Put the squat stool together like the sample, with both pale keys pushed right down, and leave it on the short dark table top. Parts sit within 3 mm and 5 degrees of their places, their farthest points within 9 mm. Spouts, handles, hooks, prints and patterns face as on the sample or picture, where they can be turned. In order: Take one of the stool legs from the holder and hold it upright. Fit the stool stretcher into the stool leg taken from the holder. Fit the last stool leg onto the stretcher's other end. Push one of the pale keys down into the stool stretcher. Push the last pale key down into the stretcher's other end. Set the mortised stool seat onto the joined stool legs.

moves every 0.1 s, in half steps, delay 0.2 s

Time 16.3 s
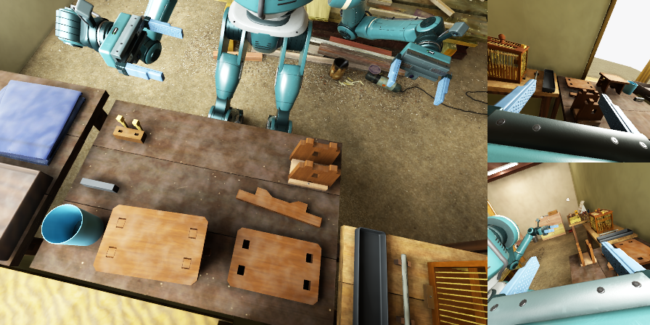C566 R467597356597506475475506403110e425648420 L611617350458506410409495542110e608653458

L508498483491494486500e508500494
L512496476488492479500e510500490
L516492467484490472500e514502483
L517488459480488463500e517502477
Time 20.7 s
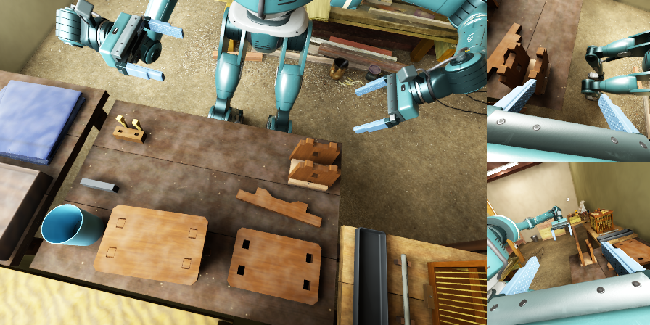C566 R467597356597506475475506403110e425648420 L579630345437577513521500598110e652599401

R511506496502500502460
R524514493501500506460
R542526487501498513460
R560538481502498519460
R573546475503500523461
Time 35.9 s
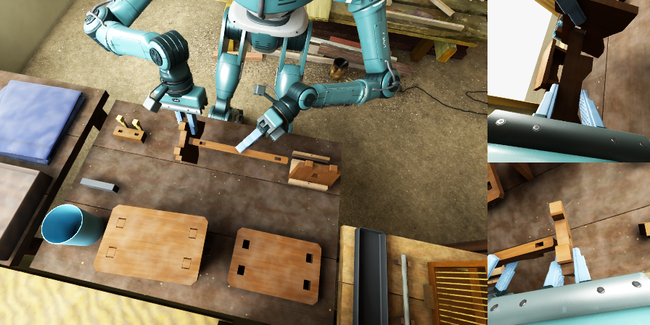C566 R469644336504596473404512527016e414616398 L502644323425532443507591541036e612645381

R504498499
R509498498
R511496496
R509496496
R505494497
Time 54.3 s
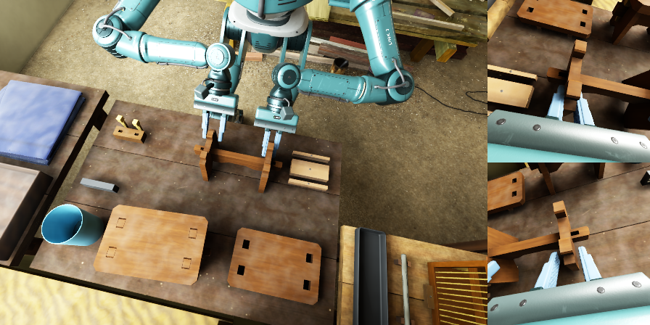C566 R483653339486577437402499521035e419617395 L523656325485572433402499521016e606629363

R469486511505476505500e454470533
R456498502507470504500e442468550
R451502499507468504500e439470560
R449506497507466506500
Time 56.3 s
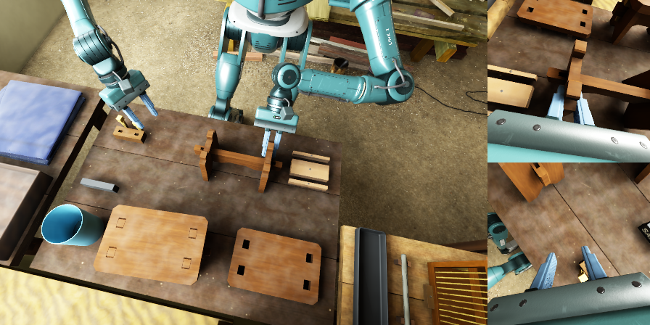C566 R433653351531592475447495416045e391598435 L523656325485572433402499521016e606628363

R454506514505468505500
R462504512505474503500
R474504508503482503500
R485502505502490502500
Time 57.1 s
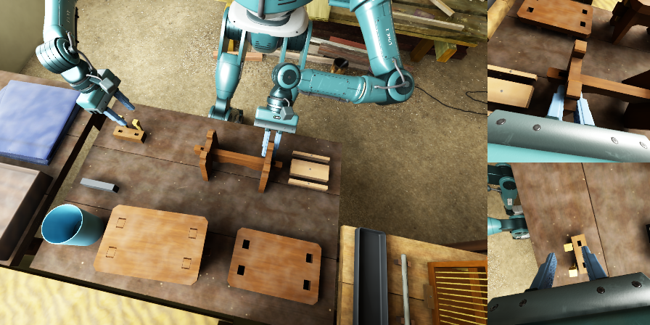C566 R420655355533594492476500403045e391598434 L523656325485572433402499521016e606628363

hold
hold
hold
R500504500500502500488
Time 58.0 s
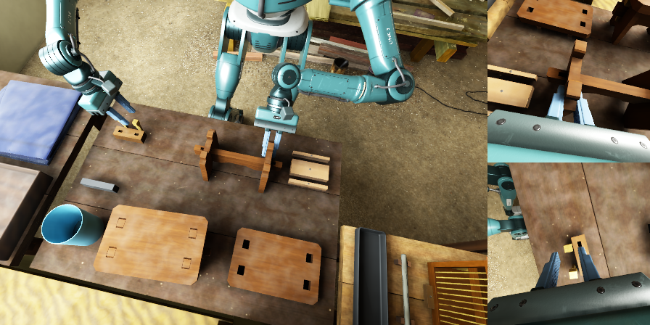C566 R420658356532594491474499403033e391598435 L523656325485572433402499521016e606628363

R500518500500502500500
R500510498
hold
R500502500
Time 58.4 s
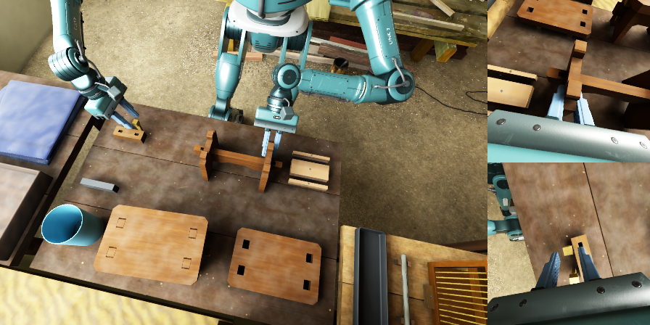C566 R420663356532594490473499404033e391599434 L523656325485572433402499521016e606628363

R500500502500500500467
hold
hold
hold
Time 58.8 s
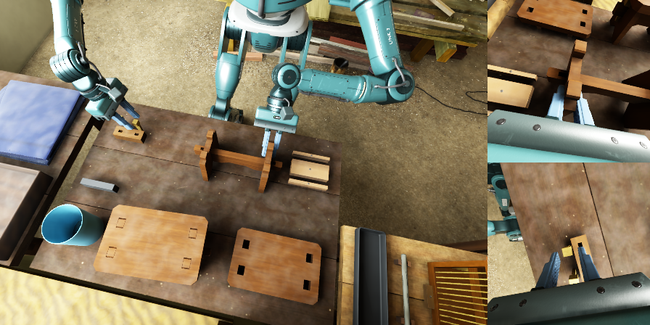C566 R420663356532594490473499404026e391599434 L523656325485572433402499521016e606628363

hold
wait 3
R500492500
R500480500
R502464498
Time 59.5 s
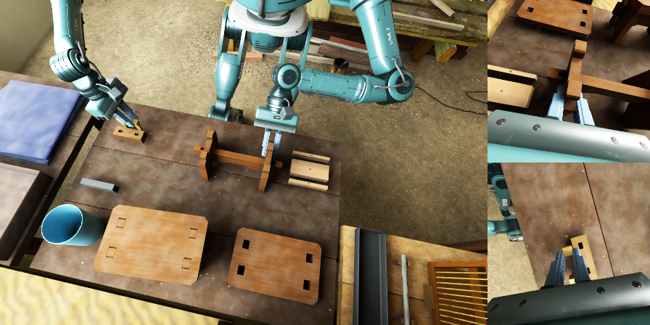C566 R420663356532594490473499404015e391599434 L523656325485572433402499521016e606628363

R507452495
R523450489500498500500
R539454480
R558460470500498500500
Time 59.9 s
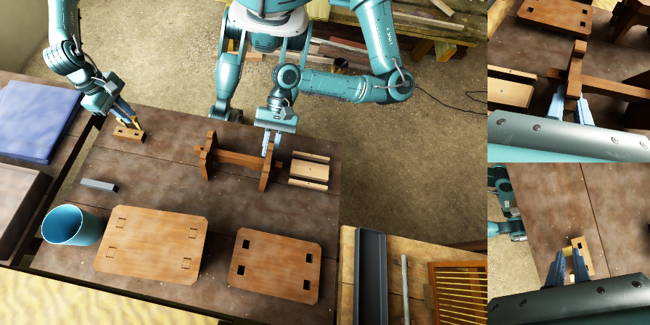C566 R422654355532594490473499404015e391597433 L523656325485572433402499521016e606628363

R574468463e515494442
R581472459500498500500e518490438
R579472458500496500500e526498432
R581472459e530496431
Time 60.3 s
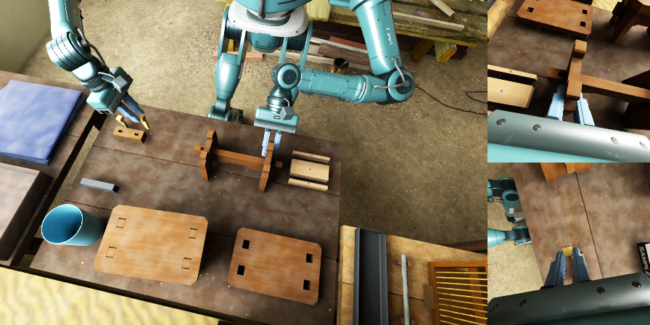C566 R435646348532594491474499403015e394596422 L523656325485572433402499521016e606629363

R581474459500498498500
R581472459500498498500
R581474459
R573482465500498500500
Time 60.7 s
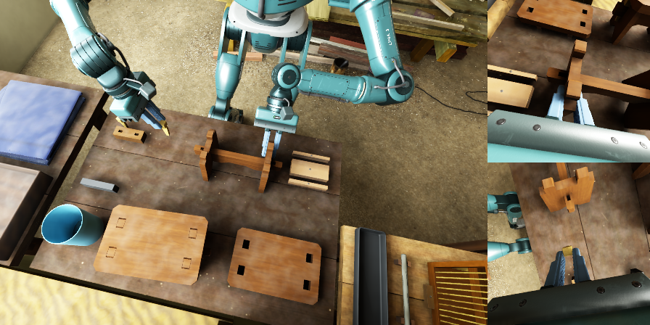C566 R453640338533594492476500403015e402595407 L523656325485572433402499521016e606629363

R563492473
R553500481
R542508487
R526508494
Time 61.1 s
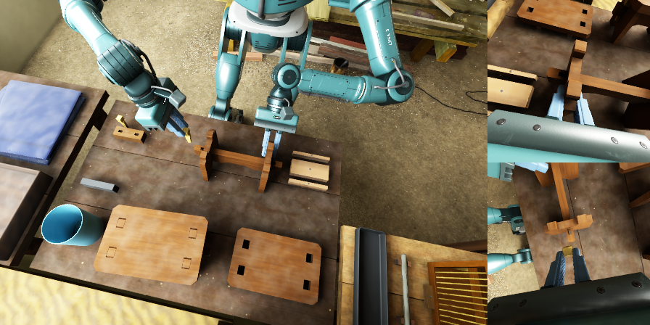C566 R469637331533594493478500403015e410594396 L523656325485572433402499521016e606629363

R515506497
R508504500
hold
R500500500
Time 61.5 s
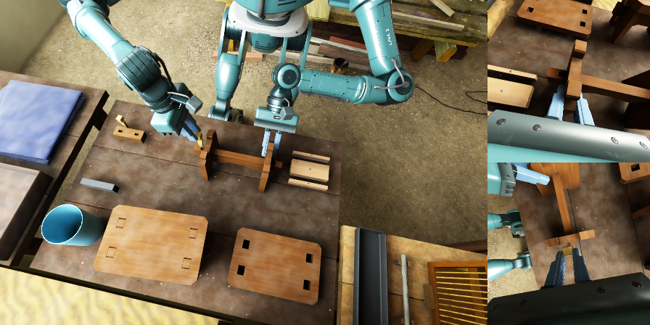C566 R474639330533594493478500403015e412595394 L523656325485572433402499521016e606629363

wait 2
R500500500
R500504498
R500506498
R500508498
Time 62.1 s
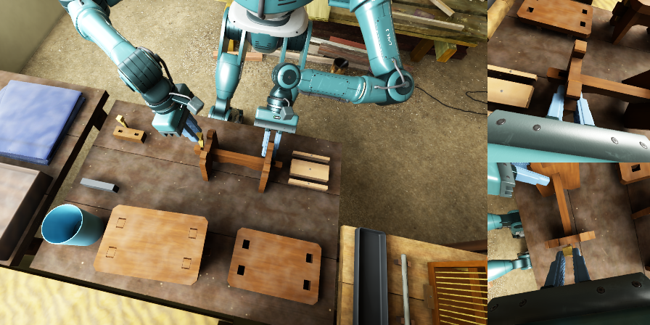C566 R474639329533594493478500403015e412595394 L523656325485572433402499521016e606629363

R500508498500500502500
R500510498
R500510498
R500510500
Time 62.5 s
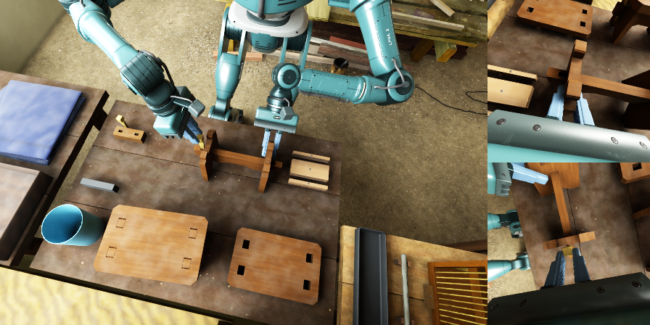C566 R475641329532594492478500402015e413596393 L523656325485572433402499521016e606629363

R500508500
R500506502
hold
R500506502500500500500
hold
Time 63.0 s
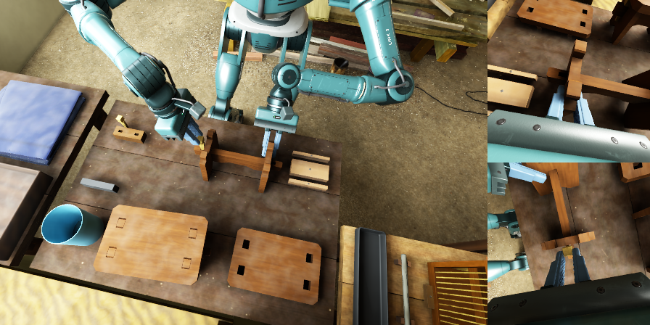C566 R475642329532594492478499403015e413597394 L523656325485572433402499521016e606629363

hold
R500510500
R500514500
R500520502
R500526502
R499532504
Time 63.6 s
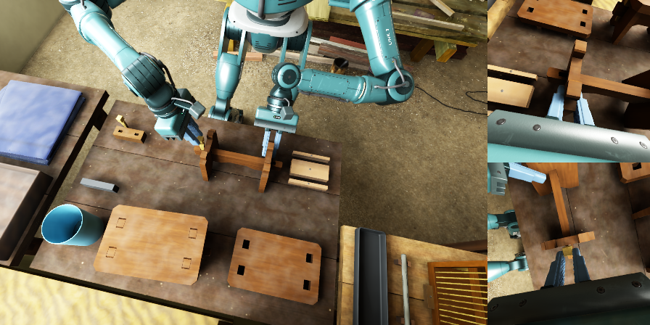C566 R474642329532594491478499403015e412597394 L523656325485572433402499521016e606629363

R499538504
R499542504
R499548504
R499554504
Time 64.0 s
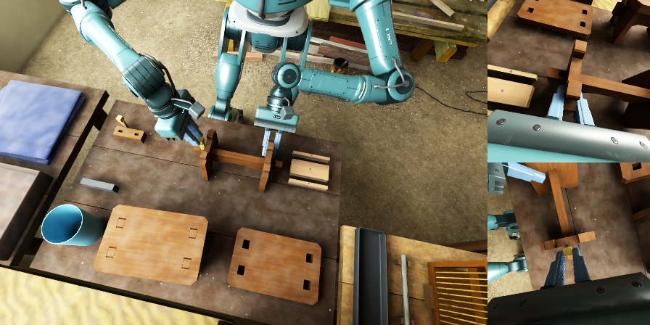C566 R475643329534594490478498403015e412598394 L523656325485572432402500521016e605629363

R497556503
R497556505
R497556505
R497556505
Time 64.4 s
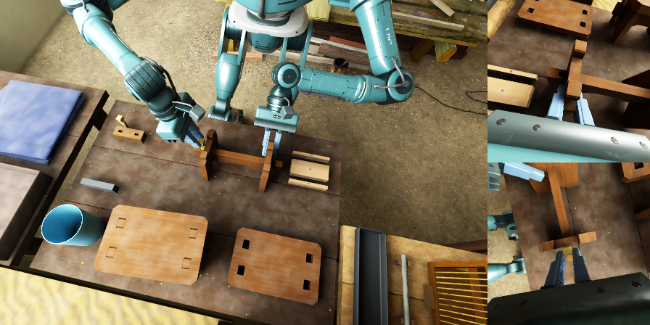C566 R475646329534593490478498403015e412600395 L523656325485572432402499521016e605629363

R497556505
R497558505
R497558505
R497558505
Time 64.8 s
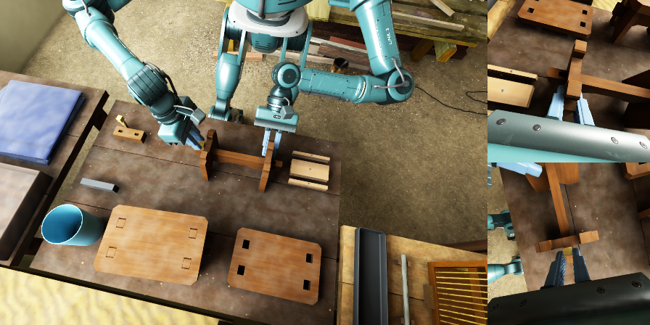C566 R475650329534593490478497403015e412601395 L523656325485572432402500521016e605629363

R497556505
R497552505
R497548505
R497548505
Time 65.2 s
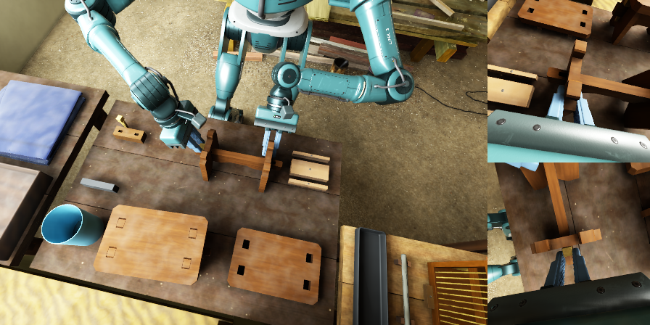C566 R475654329534593490478498403015e412603395 L523656325485572432402500521016e605629363

L498502498
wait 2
R497540505505500505500
R497532505
R497522503503500503500
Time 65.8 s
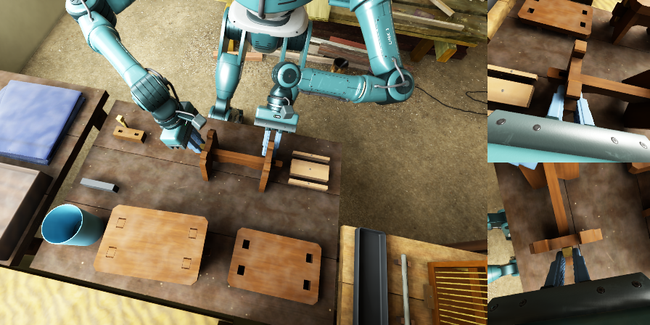C566 R475654329534593490478497403015e412603395 L523656325485572432402499521016e606629363

R500512502502498500500
R500506502
R500500500500500500512 L500502498500500500519
hold
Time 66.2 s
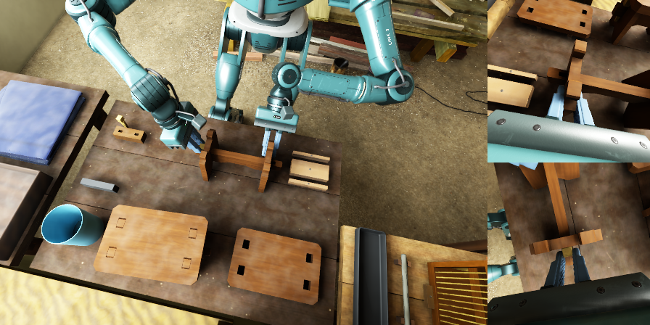C566 R474654329534594490478498402015e412603395 L523656325484572432402499521016e606629363

hold
hold
R500498502 L500500502
R498494502 L501494506
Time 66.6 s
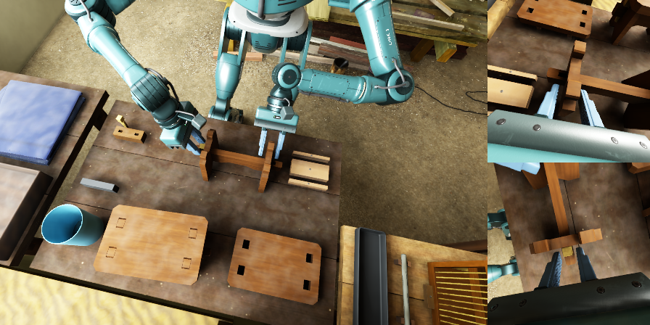C566 R474654329534593490478498403027e412603395 L523656325484572432402499522035e606629363

R491488502 L503486513
R480480506 L507472524e504484493
R466476513502500502518 L509462535e506464483
R448484521503502507500 L517460535e513454480
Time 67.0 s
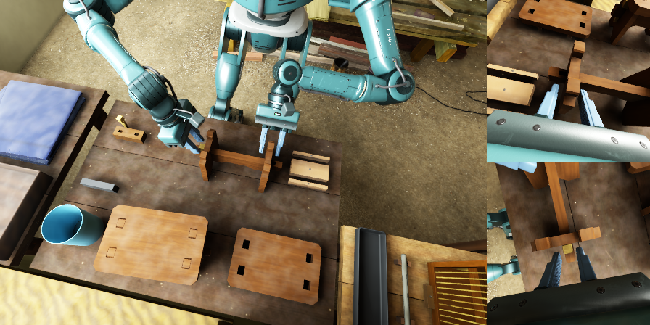C566 R472651330534593490478498403027e410601397 L524653328484572432402499522035e606627362

R430494527502502509500 L529466527502500498500e523456487
R418502535504504511500 L541480511504500499500e540466503
R411508539505504513500 L554492496504500499500
R409510541505504515500 L565502484504500499500
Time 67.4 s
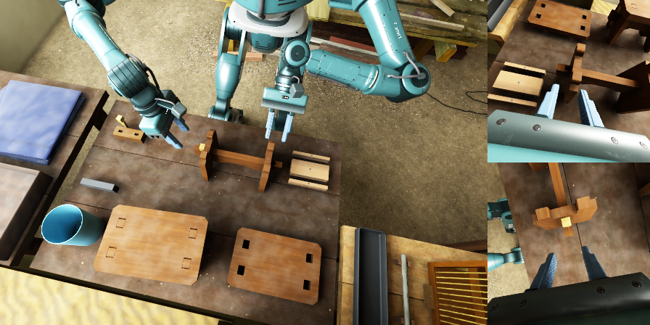C566 R458649336528596491476498403045e404599405 L529646333484573433402499522035e612618360

R411512541505504513500 L569508477507500497500
R411512541505504513500 L565510476
R409512539505504513500e477486548 L556508478504498499500
R409510539505506513500 L542506485
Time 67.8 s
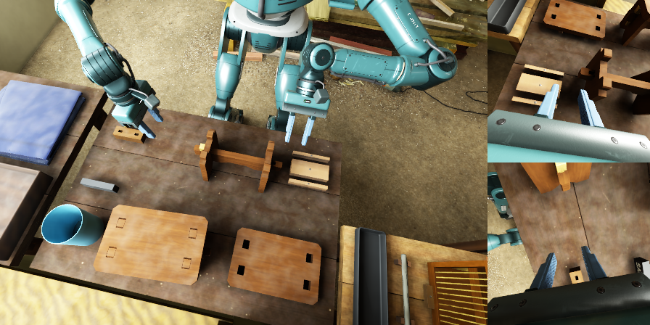C566 R438651345518598494473499404045e397597416 L544647329485575436402500522035e627613368

R411510539505506513500 L527504490502500498500
R417510539505504513500 L513504495
R427508533504504511500
R446506523502502509500
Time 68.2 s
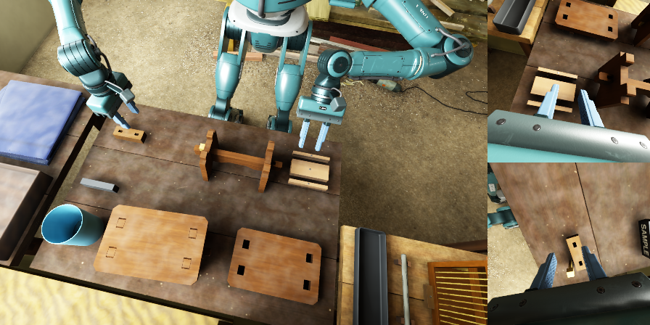C566 R419653354508600497470500405045e392595427 L550647327486577437402500522035e632610373

R468504513
R486502507502502502500
hold
hold
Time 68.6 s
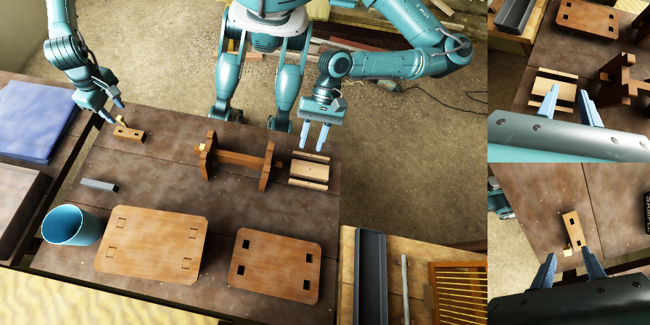C566 R411654357504600498468500405045e391594431 L550648327486577437402500521035e632610373

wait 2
R500506500500500500488
R502514500
R502524502
R503530503
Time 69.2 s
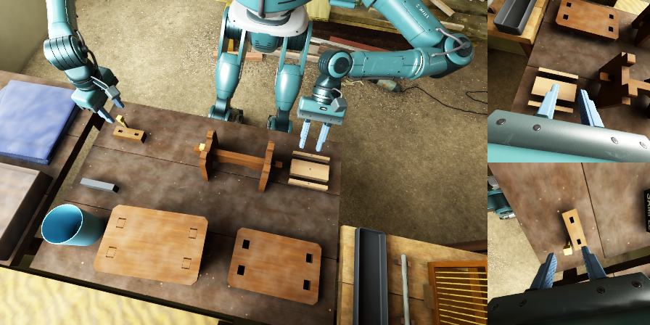C566 R411655358504600499468500405039e391595431 L550648327486577437402500521035e632610372

R503532503
R502528500
R500520500498500500500
R500512500
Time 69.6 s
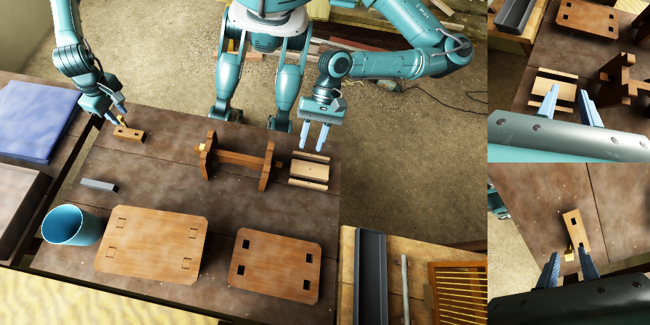C566 R411661358504600499468500405033e392597431 L550648327486577437402500521035e632610372

R500504502
hold
hold
R500500500500500500467
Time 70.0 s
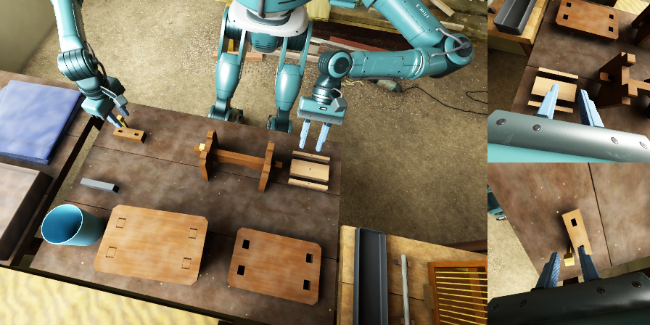C566 R411664358504600498468499405033e391597432 L550648327486577437402500521035e632610372

hold
hold
hold
hold
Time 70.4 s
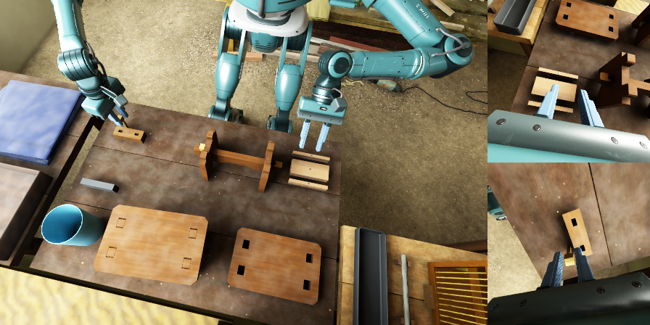C566 R411664358504600498468499405016e391597432 L550648327486577437402500521035e632610372

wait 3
R500490500
R500478500
R502462498
R509452496
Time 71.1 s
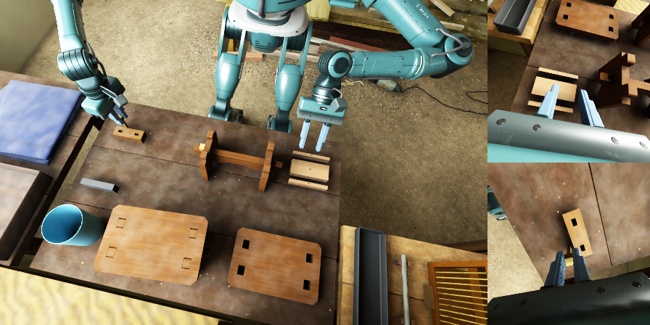C566 R411661358504600498468499405015e391596432 L550648327486577437402500521035e632610372

R525448487502498500500
R546450480502496500500
R564456469500496500500e513488452
R578462464500496500500e517488444
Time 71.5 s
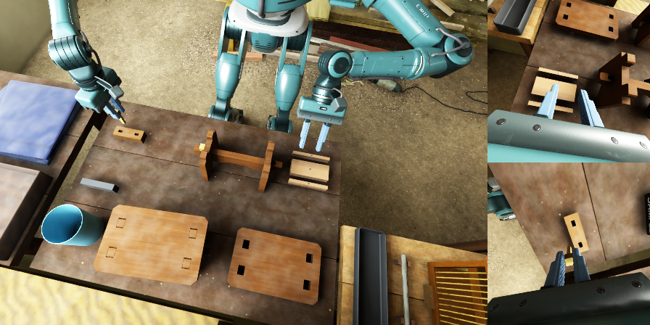C566 R415652356504600498469500405015e392594428 L550648327486577437402500521035e632610373

R583464461500496500500e525492434
R585466460500496500500e529492433
R585468460500496500500e533490434
R585468460500494500500e537488435
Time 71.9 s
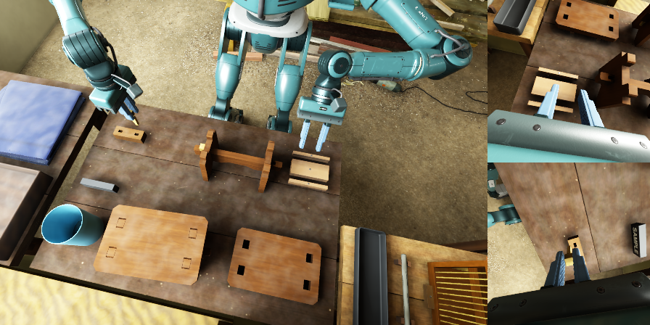C566 R432643348504600498472499404015e397592414 L550647327486577437402500521035e632610372

R585466460
R585466460498496500500
R584466462498494500500
R584466462
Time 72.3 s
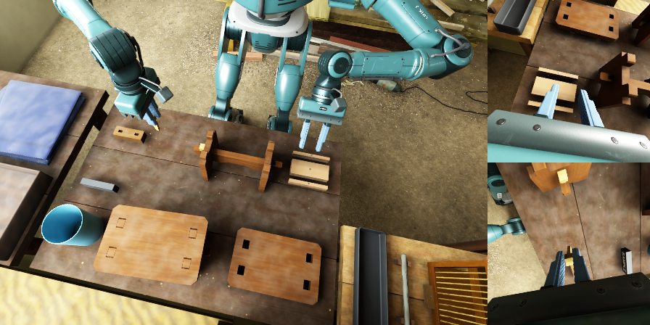C566 R451636339504600499475500403015e407589399 L550648327486577437402500521035e632611372

R586472462500496500500
R589478467
R592488472500498498500
R594496476
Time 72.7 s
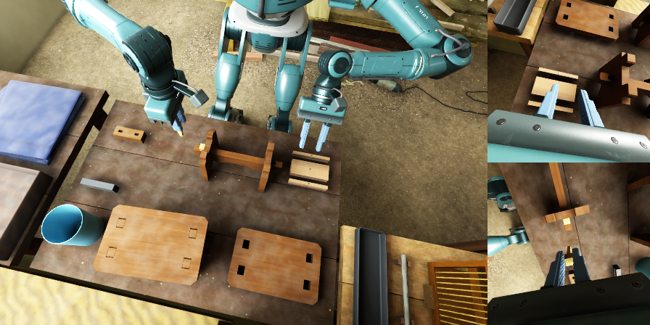C566 R470629331503600498479499402015e421586386 L550648327486577437402500521035e632611372

R595500478
R597502479
R597502479
R597502481
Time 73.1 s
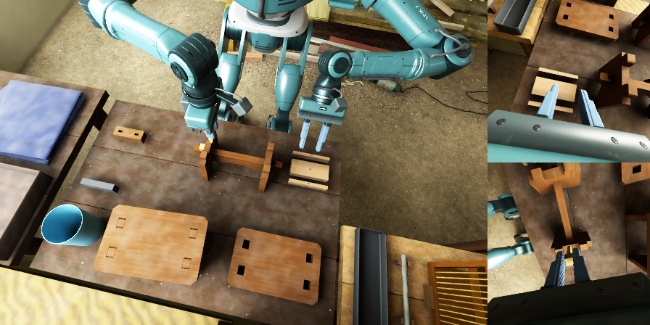C566 R491628325504600499479500402015e438585377 L550648327486577437402500521035e632611372

R597502481
R597504481
R593506480
R582510482500500500500
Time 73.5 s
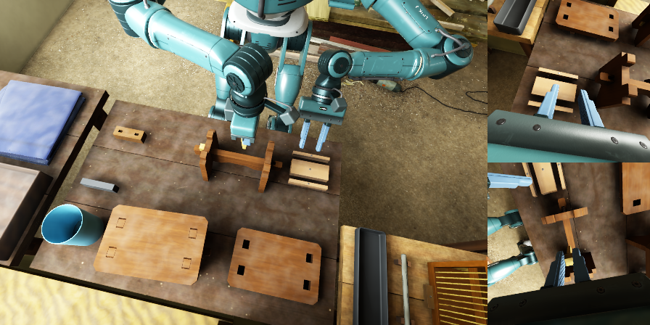C566 R512629321504600499479499402015e458584372 L550648327486577437402500521035e632611372

R562520487
R541530493
R517536496
R502538498
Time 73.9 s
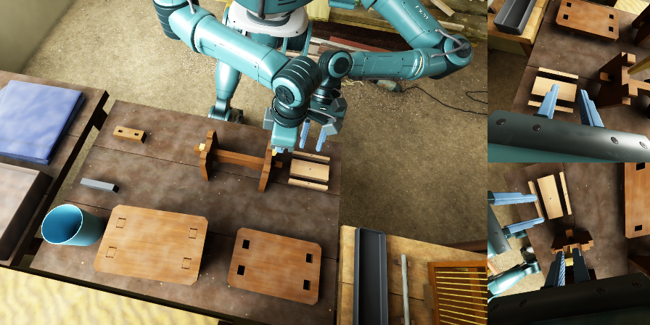C566 R528632317504600498479499402015e475585372 L550648327486577437402500521035e632611372

R498530502
R498518502
R498508500
hold
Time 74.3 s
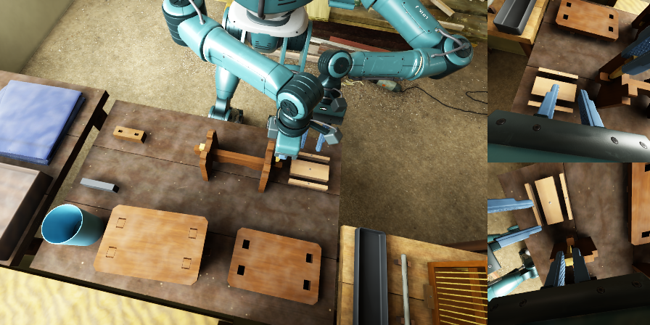C566 R529639317504600498479499402015e474588372 L550648327486577437402500521035e632611372

R500500500
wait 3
R498502500
R496502499
R492504498
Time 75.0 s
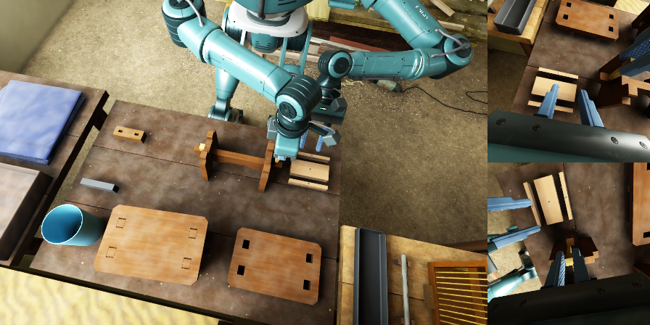C566 R529640317504600498479499402015e474588372 L550648327486577437402500521035e632611372

R492506498
R492508498
R495510497500502500500
R498510498
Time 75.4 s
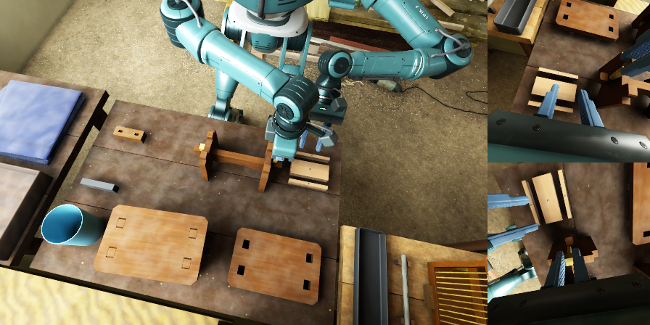C566 R527641317504600498479499402015e473589371 L550648327486577437402500521035e632611372

R500510500
hold
R500508500
hold
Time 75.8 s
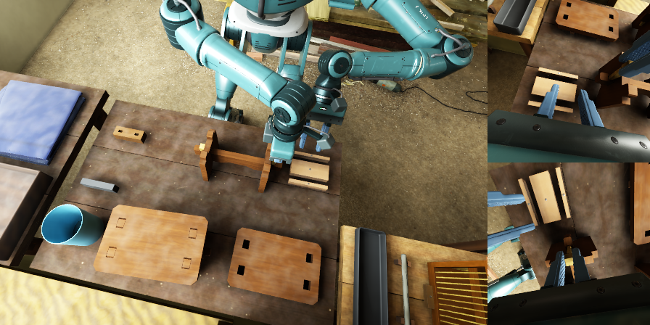C566 R527642316504600498478499402015e473590371 L550647327486577437402500521035e632611372

hold
R500512502
R500516502
R500522502
R500530502
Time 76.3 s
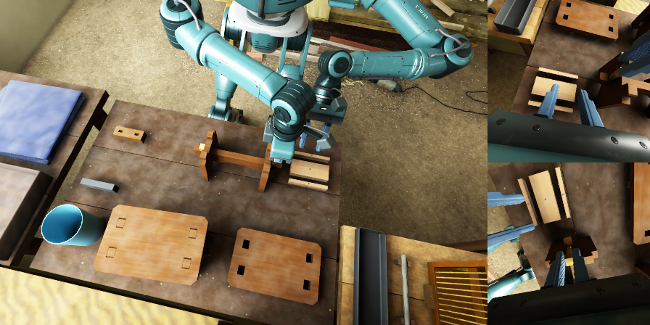C566 R527642316504600497478498402015e473590371 L550647327486577437402500521035e632611372

R500536502
R498540502
R498546502
R498552502
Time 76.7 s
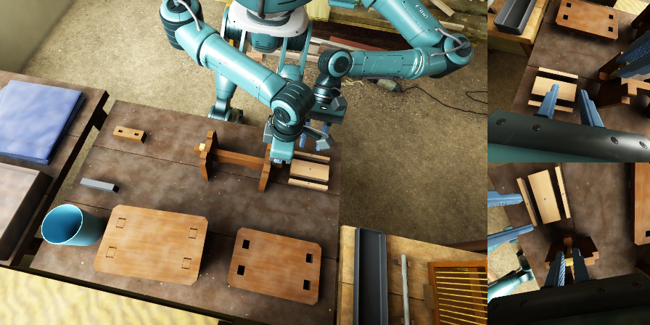C566 R527644317504600497478498402015e472591371 L550647327486576437402500521035e632611372

R498554502
R498554502
R498554502
R497554503
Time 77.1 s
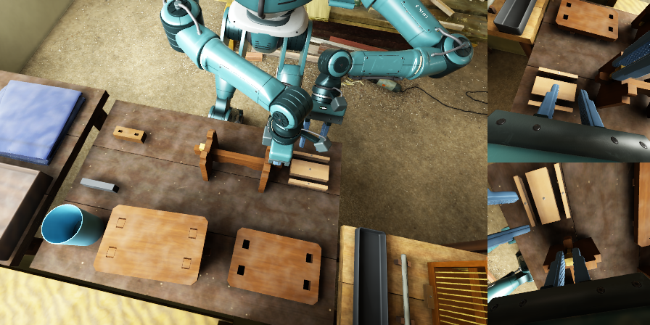C566 R527648317504600497478498402015e472593372 L550647327486576437402500521035e632611372

R497554503
R497554503
R497554503
R497554503
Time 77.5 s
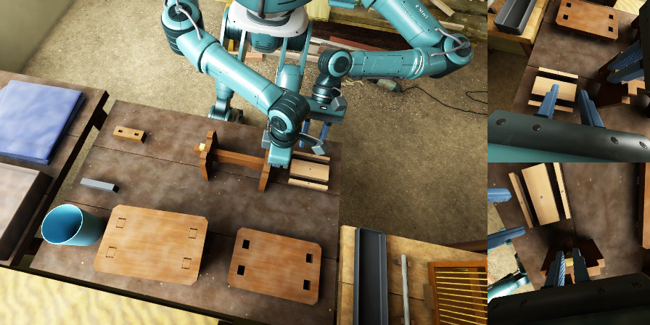C566 R527652317504600497478498402015e472595372 L550647327486576437402500521035e632611372

R497550503
R497548503
hold
hold
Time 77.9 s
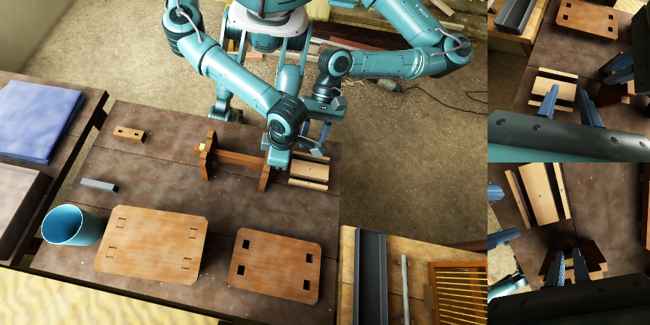C566 R527654317504600496478497402015e472596372 L550647327486576437402500521035e632611372

hold
R497538503
R499532504502500500500
R500522502
R500512502
R500506502
